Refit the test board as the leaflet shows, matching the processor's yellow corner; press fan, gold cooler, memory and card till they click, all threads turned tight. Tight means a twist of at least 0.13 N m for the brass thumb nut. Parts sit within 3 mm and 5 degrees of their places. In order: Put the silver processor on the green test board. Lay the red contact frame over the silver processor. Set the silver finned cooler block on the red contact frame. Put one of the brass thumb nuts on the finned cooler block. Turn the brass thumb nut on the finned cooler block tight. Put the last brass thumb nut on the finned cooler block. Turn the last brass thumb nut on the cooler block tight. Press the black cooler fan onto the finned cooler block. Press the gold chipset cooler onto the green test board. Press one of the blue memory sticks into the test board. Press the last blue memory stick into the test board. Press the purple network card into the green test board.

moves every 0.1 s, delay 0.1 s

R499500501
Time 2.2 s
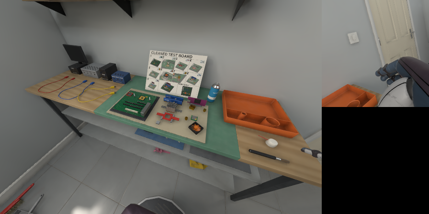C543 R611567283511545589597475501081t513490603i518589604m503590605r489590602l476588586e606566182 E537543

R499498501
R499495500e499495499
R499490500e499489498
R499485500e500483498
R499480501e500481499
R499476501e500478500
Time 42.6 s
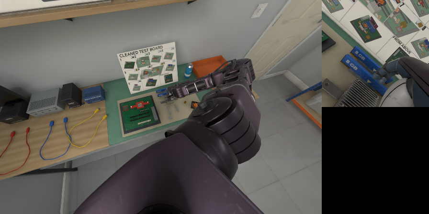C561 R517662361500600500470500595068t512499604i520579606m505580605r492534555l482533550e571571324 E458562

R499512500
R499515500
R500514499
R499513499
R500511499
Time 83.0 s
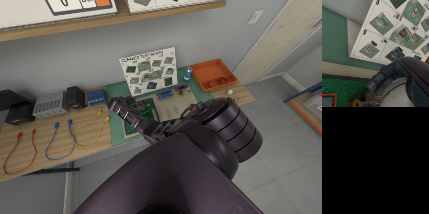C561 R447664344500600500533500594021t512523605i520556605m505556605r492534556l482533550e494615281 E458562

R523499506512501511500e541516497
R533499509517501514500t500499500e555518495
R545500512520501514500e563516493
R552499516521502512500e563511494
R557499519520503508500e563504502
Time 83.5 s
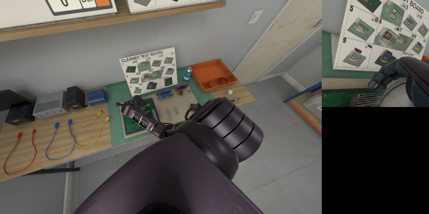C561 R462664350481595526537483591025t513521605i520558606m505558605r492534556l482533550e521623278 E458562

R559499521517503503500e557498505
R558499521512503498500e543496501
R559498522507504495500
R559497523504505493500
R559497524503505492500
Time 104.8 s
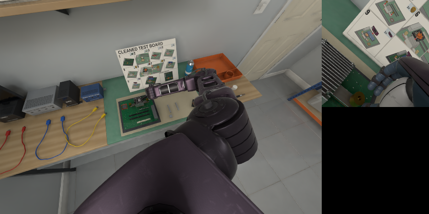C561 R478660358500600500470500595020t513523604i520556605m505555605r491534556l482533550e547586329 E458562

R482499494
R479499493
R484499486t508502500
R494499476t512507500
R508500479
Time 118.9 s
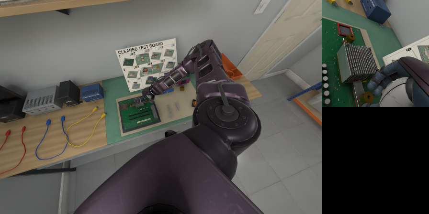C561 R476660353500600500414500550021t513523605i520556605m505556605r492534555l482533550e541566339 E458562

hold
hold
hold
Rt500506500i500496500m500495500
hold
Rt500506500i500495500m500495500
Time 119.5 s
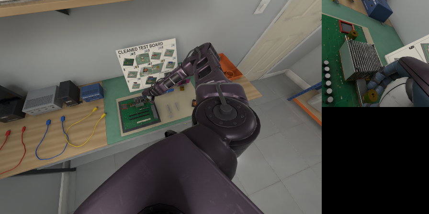C561 R476661353500600500414500550016t513525605i520555605m505554606r492534555l482533550e541567339 E458562

R499499499500501500500t500506500i500495500m500494500
R499499499500508500500t500504499i499498500m500498499
R500499499500515500500t501511496i499496498m500496497r500500498l500500499
R500500499500519500500t502517493i498494497m499494496l501500498
R500500499500520500500t503518493i499493497m499492496r500500497
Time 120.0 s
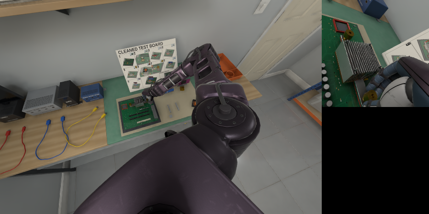C561 R477661353500600500421500562011t512528605i520552605m506551605r492534554l482533549e541569338 E458562

R499499499500519500500i499492498m499491497l501500498
R499499499500519500500t505514495i499493498m500493497r500500498l500500498
R498499499501519500500t505515495i498492498r500500498l500500498
R498499499501520500500t506516494i498492497r500500498l500500498
R498499499500520500500t507516494r500500498
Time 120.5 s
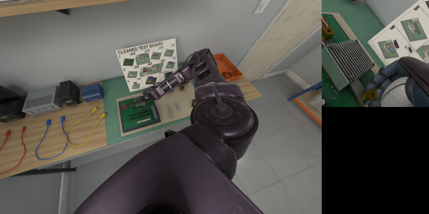C561 R476661353500600500447500585008t509530604i521551605m505549604r492533551l482533546e539573337 E458562

R499499499500520500500t509516494r500500498l500500498
R499499499500519500500
R499499499500518499500e489504500
R500499500500512499500m500492497r499501499l500501499
R500499500
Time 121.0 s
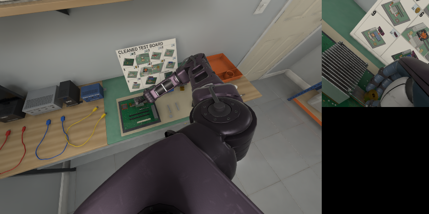C561 R476661353500600499477501597008t510530604i521550605m505551605r492533549l482533544e535575337 E458562

Rt509516494m500491496l500501499
hold
Rt510516494r500501499l500501499
R500499500501504500500t510521492i497491497m499489495
R500499500501512500500t510522491m499488495r500501499
R499499500500518500500r500501499
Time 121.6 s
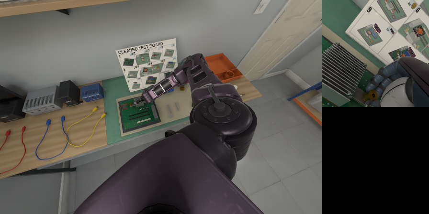C561 R476661353500600500482500598009t510530604i521550605m506551605r491535547l482535543e534576337 E458562

R499499500500520500500t511522490i497490496
R498499499500519500500
R497499499500519500500e484503500
R497499499500515500500i498489496m499492496
R497499500500508500500
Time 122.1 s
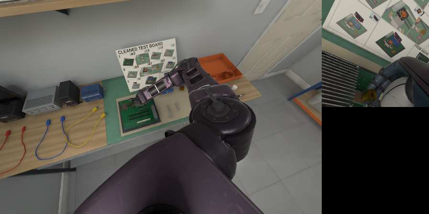C561 R476661353500600500516500599007t509530604i520552605m505548605r492536547l482535543e528579336 E458562

R497499500t513521491i498488495
hold
hold
R497499500500508500500t515525489i498487495m500491496e490497501
R497499500500516500500t515526488i497486495e482495502
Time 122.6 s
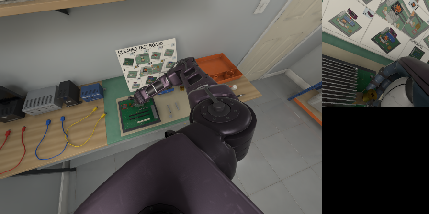C561 R476661353500600499524500597006t509531604i520551605m505548604r492536547l482535543e526579336 E458562

R496499500500519500500m499491495e476491503
R496499501500519500500t516525487i497486494e474488503
R495499501501520501500e473487502
R495498502501519501500i498483493m501501501e477491500
R495498503501512500500t516522489i497484493m501498499e486493500
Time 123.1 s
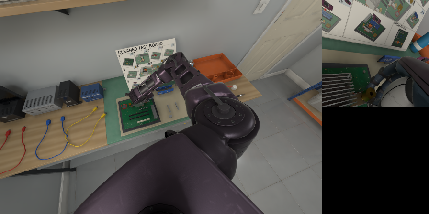C561 R476661353500600500555500584000t509534603i521552605m504541601r492536547l482535543e515574337 E458562

hold
Rt507523489i496486495m500495498
hold
hold
R494496503t509518492i498488496m499498499r500500501l500500501
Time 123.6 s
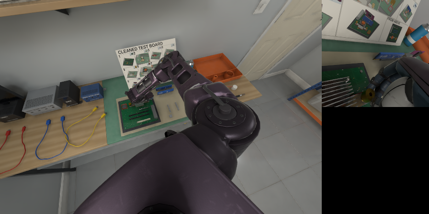C561 R477661353501600500558499581000t506536602i520551605m505540602r492536547l482535543e513573337 E458562

R494494502t508505498i499495498m500505501r500498502l501498502
R494491502t507491502i500502500m501513503r500499505l500499504e499490503
R495489502t507486503i500505500m500515503r500499507l500499504e498489503
R495488501t509487502i500505500m500513502l500499503e498488503
R499490500499500500500t506491501m500506501r500500504l500500502e499489503
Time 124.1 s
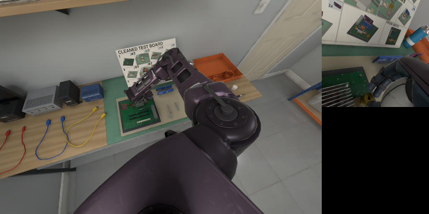C561 R476658354500600501558499581015t511527604i520554605m505554605r492534553l482534547e513571338 E458562

R500486500t501497500i500501500m500501500e498486504
R500485499t499500500l500500501e498485504
R500489498m500499500l501499502e499489503
hold
hold
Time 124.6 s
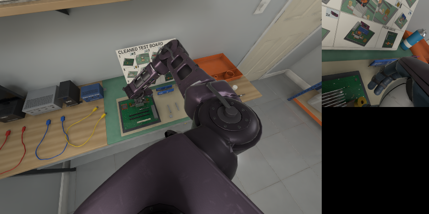C561 R476652354500600500558500581022t513522604i520556605m505556605r492534555l482533549e512564339 E458562

hold
R500500499500487500500
R500500499500473500500
R501500499500466500500
R501500499500467500500
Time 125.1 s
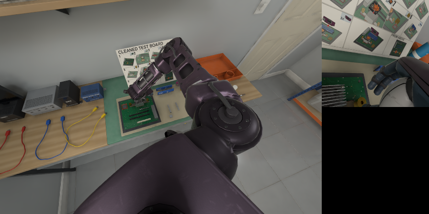C561 R476652354500600500532500595022t513522604i520556605m505556605r492534555l482533550e517562340 E458562

R500501498500467500500e525497503
R500501498500467501500e533504501
R501501498500466501500e539507499
R501500499500467501500e539508497
R501500499500467500500e535506496
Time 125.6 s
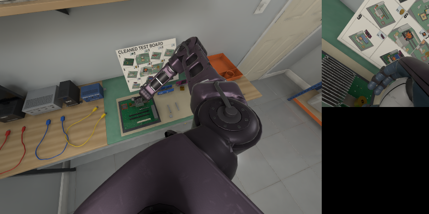C561 R476653353500600500473500596022t513522604i520556605m505556605r492534556l482533550e532564341 E458562

R501500500500467500500
R500501500500466501500
R500501499500467501500e519497497
R501502499500468500500
R501502499500471501500
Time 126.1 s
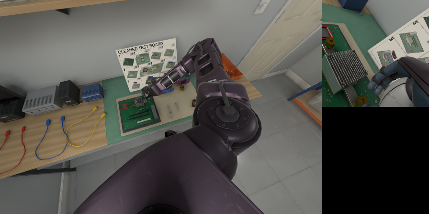C561 R476654353501600500425500566022t513522604i520556605m505556605r492534556l482533550e542563339 E458562

R500506500500481501500
R500512500500491500500
R499516499
R499515499
R500509499
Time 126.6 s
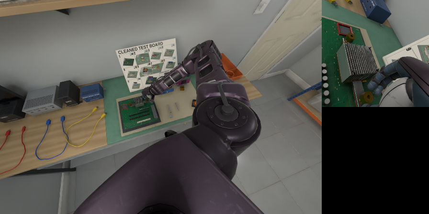C561 R476659354500600500414500550022t513522604i520556605m505556605r492534556l482533550e542565339 E458562

R500503499
hold
hold
Rt500504500i500496500m500495500
hold
Rt500504500i500495500m500495500
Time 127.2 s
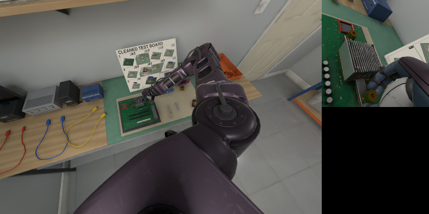C561 R476661354500600500414500551016t513525604i520554605m505553605r492534556l482533550e541567339 E458562

Rt500504500i500495500m500495500
Ri499500500m500495500
Rt500499500i500499500m500499500
Rt500506498i499496498m500497498r500500499
Rt501512496i499492498m499495497r500500497l500500498
Rt501511497i499493498
Rl501500498
R500499499500504500500i499493498m500495498r500500498l501500498
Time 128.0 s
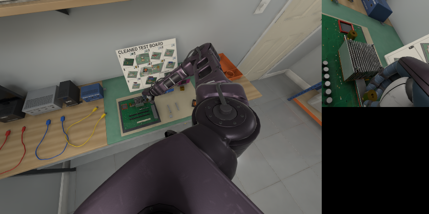C561 R476661354500600500414500551010t512528604i520552605m505550605r492534553l482533548e541567339 E458562

R500500499500511500500t501510497r500500498
R500500498500517500500t502511497r500500498l500500498
R500499498500519500500r500500498l500500498
R500500498500520500500t503512496m500494497r500500498
R500500498500520500500t504513495i499492497m500492496r500500498l500500498
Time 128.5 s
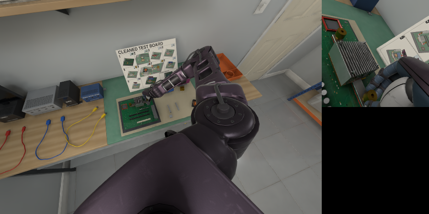C561 R476661353500600500431500572010t510528604i520551605m505550605r492534550l482533545e542570338 E458562

R500499498500519500500t505514495i498492497r500501498
R499499499500519500500i498491497l500501499
R499499499500519500500t507513496e491505500
R499499499501520499500r499501499
R499499499501520499500
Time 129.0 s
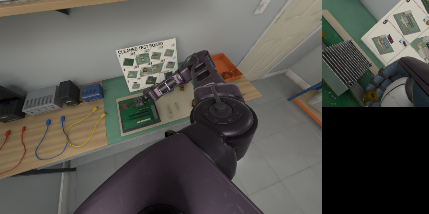C561 R476661353500600500459500591009t509528604i521550605m506550605r492535548l482534544e538573337 E458562

R500499499500520500500t509514495l500501499
R500499499500515500500t508512496i498494498m499493497r500501499
R501499499500508500500t509514496m499492497
R501500499t509515495m499491496
hold
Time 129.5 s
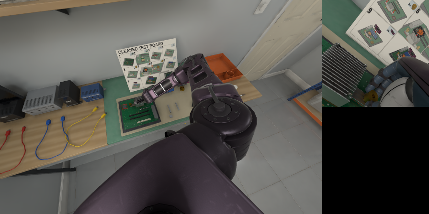C561 R476661353500600500478500598009t510528604i521549605m505550605r491536547l482535543e536576337 E458562

Ri498493497
R501499499500502499500t509517493i498492496m500490495
R501499499500508499500t509520492i497491496m500489495
R500500500500515500500m499488494
R500499500501519500500t510520492m499488494e488505499
R500499499501520500500
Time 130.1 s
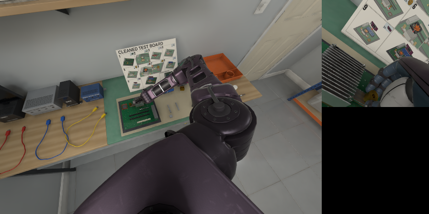C561 R476661353500600499489501599009t510529604i520549605m505550605r491536547l482535543e534577336 E458562

R500499499500520500500
R497500499500518500500i498488496m500493497e486503499
R497500499500512500500
hold
hold
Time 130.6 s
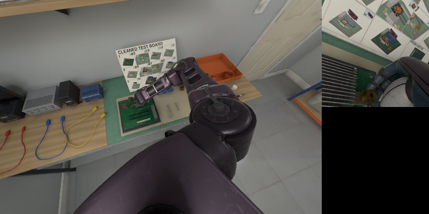C561 R477661354500600500520500598007t510529604i520551605m505546603r491536547l482535543e528579336 E458562

R497500499500507500500t511523489i497486494e490497501
R496500499500515500500t512524489i497485494e483497501
R496500500500519500500m500493497e476491503
R496500500500520500500t513524489e474488503
R496500500500520501500e474488502
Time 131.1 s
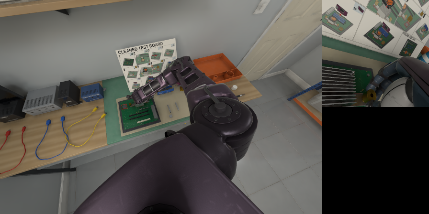C561 R476661354501600500539500592006t509530603i521550605m505547604r491536547l482535543e519576337 E458562

R495499501500518501500e478489501
R495498502500512500500t515522489i497484493m499496498e485494500
Rt515522489i497483493m499499500e493497500
hold
Rt507523490i496485495m500494497
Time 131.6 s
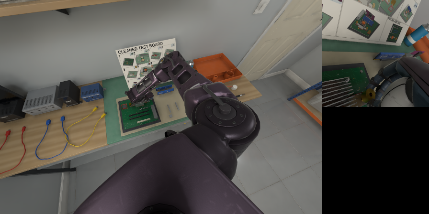C561 R477661353501600500558500581002t509532603i522550605m504542602r491536547l482535543e513573337 E458562

hold
R495498502t507520492i496487495m500496498r500500501l500500501
R495496502t508506498i499494497m500504501r500498502l501499503
R495493502t507492502i500503499m500513503r500499504l501498506
R495491502t507488503i500506500m501515504r500499505l500499504e499490503
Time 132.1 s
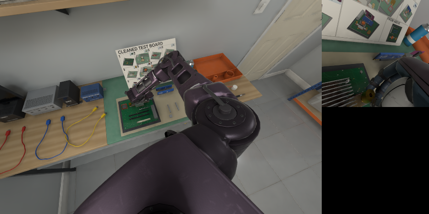C561 R477660353501600500558500581000t505534602i521551605m505542602r492535549l482534544e513573337 E458562

R495489501t508488502m501514503e498488503
R497489500t508492501l500500501e498488503
R499488499t502497500m500502500r500500502l500500501e500485504
R500485499t500501500l500500501e500482505
R500486498r500500502l500500501e501485504
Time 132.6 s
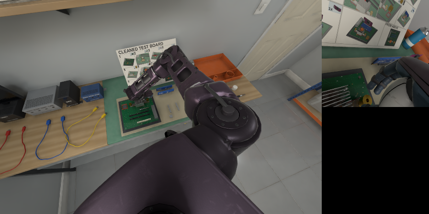C561 R476655354500600500558500581024t514520604i520556606m505557606r492534553l482533548e513566339 E458562

Rt499502500e501492502
R500498499500500500500m500499500
Rr500499501l501500501
hold
R501498499t500494500i500506500m500506500
R505493498t500482500i500518500m500518500
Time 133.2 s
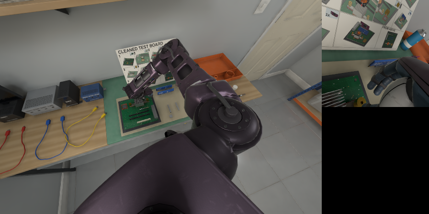C561 R476652354500600500558500582021t513523604i520556606m505556606r492534556l482533550e513564339 E458562

R511489498500499500500t500477500i500522500m500522500e511488504
R523493498500497500500e520488505
R536499498500496500500e530490505
R550505497500494500500
R559507497500493500500
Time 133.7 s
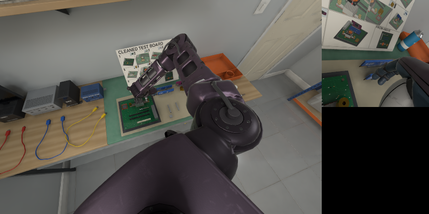C561 R487650353500600500554500584067t513499605i520579606m505579606r492534556l482533550e525560342 E458562

R565509495500493500500e562502495
R567509495500493500500e572508486
R568510495500493500500e577510477
R567509497500492500500e573504471
R568509497500492500500e564496469
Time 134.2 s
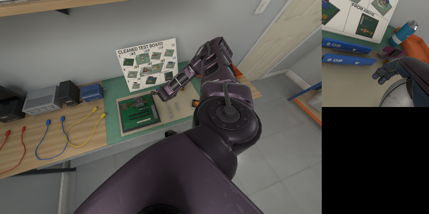C561 R520655352500600499543501590068t513499604i520579606m505579606r492534556l482533550e560562333 E458562

R567508497501493500500e552491470
R566508497501493500500
R563508497500493500500
R554507497500494500500
R544505498500495500500
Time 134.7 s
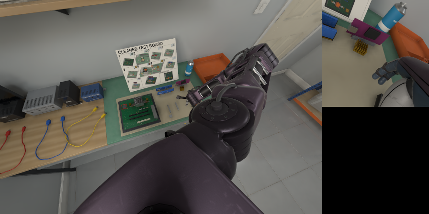C561 R553660351500600500531500595068t513499604i520579606m505579606r492534556l482533550e579556321 E458562

R530503499500497500500
R518502499500498500500
R508501499
hold
hold
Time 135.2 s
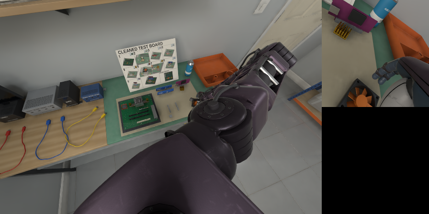C561 R565661350500600500526501597068t513499604i520579606m505579606r492534556l482533550e582555319 E458562

hold
hold
hold
R497500500
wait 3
R499508500
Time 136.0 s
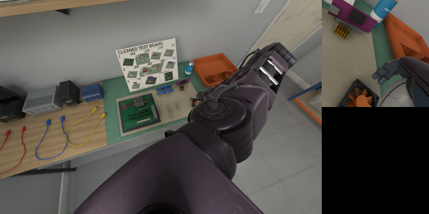C561 R565661350500600500526500596068t513499604i520579606m505579606r492534556l482533550e582555319 E458562

R499517500
R499520500
R499517500e492515504
R499510499
hold
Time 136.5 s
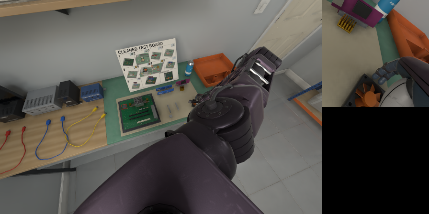C561 R565668350499600500526500597068t513499604i520579606m505579606r492534556l482533550e578560322 E458562

hold
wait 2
Rt500505500i500497500m500495500
hold
Rt500505500i500497500
Rt500505500i500497500m500495500
